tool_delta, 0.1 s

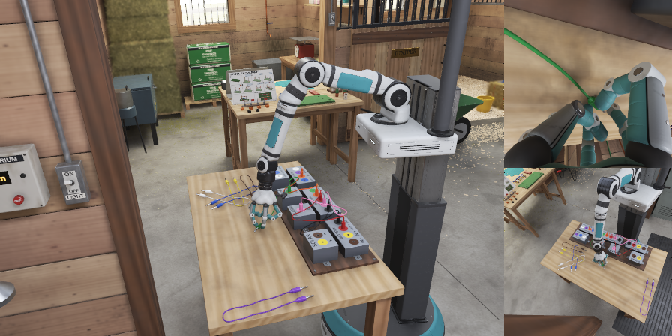R -4 891 1360, -13 96 -24, -46 -28 -84, 37, tips 0 28 100, 26 -8 108, 16 22 150, -14 20 149, -26 -8 108. Base. Camera 891, -2 42 91, 100 5 0

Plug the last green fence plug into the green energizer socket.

R500499502500500500483t500500498i500500500m497496500r504495499l500500500 B500500500
